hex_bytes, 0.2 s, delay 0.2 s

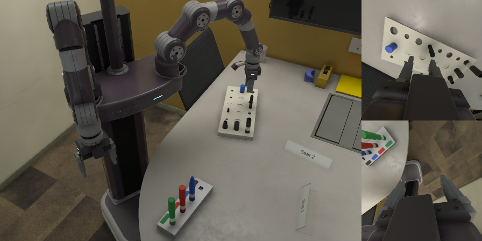R -282 866 777, 0 100 0, -84 0 -54, 94. L 329 1049 1462, 0 100 0, 0 0 -100, 42. Base. Camera 1184, -1 65 76, 100 1 0

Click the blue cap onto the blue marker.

7FC8017FF8008008000007F162988E80F7EF75A8D6800800800
